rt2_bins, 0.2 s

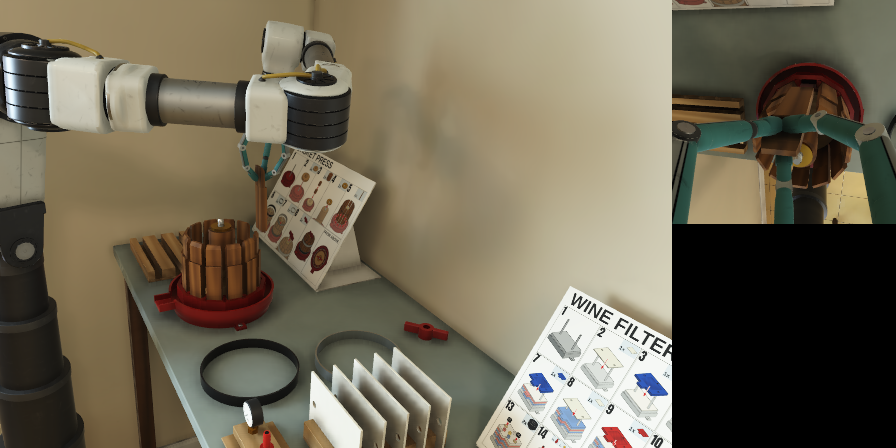R 476 -156 298, 1 20 -98, -75 -65 -14, 4, tips 0 -7 198, 5 1 198, -11 7 199. Base. Camera -320 -1073 674, 70 61 -37, 67 -74 6

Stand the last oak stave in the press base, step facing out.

0 128 128 93 128 128 128 255 128 128 128 128 128 128 128 128 128 128 128 128
